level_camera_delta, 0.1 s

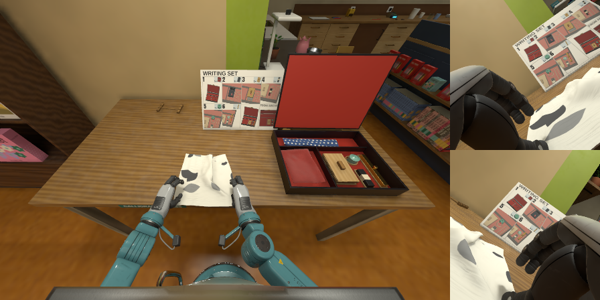R 32 533 267, -18 74 65, 0 -66 75, 36, tips 15 21 124, 21 71 125, 4 72 125. L -174 534 268, 19 74 65, -2 66 -75, 35, tips 15 -22 125, 21 -72 126, 4 -72 125. Base. Head 0 49. Camera 1363, 0 75 66, 100 0 0

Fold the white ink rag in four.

R504502484500501500508t499492501i500500500m500500500 L501502485500499500506t500506501i500500500m500500500 B500500500
